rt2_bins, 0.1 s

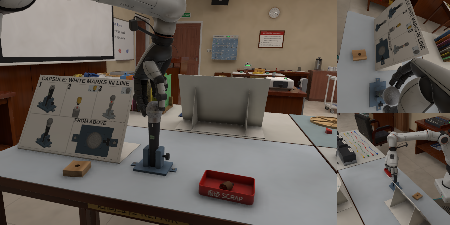R 616 7 201, -10 -34 -94, 27 90 -35, 58, tips 21 27 176, 34 105 178, 9 106 178, -14 57 94, -30 56 84. Camera 40 -477 364, 78 58 -23, 60 -80 3

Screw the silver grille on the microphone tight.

0 128 128 128 128 128 128 158 129 132 128 128 124 128 128 125 128 128 128 128 128 128 128
